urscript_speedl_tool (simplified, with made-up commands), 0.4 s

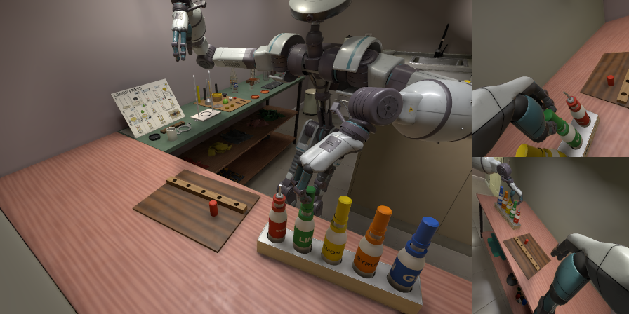R -229 161 1160, 0 100 0, -11 0 -99, 119, tips 21 -14 152, 30 130 154, 6 130 155. L 176 412 490, -6 100 1, 88 5 48, 18, tips 21 -40 152, 34 -78 154, 8 -78 154. Base. Camera 677, -2 52 85, 100 4 0

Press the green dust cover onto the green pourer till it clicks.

right: speedl(in_tool([0.000, 0.000, 0.000, 0.00, 0.00, 0.00]), a=5)
right: rq_move(0)
right: set_thumb([0.000, 0.000, 0.000])
right: set_index([0.000, 0.000, 0.000])
right: set_middle([0.000, 0.000, 0.000])
left: speedl(in_tool([0.000, 0.000, -0.001, 0.00, 0.00, 0.00]), a=5)
left: rq_move(249)
left: set_thumb([0.000, 0.000, -0.003])
left: set_index([0.000, 0.002, -0.002])
left: set_middle([-0.001, 0.000, -0.002])
set_base([0.000, 0.000, 0.000])
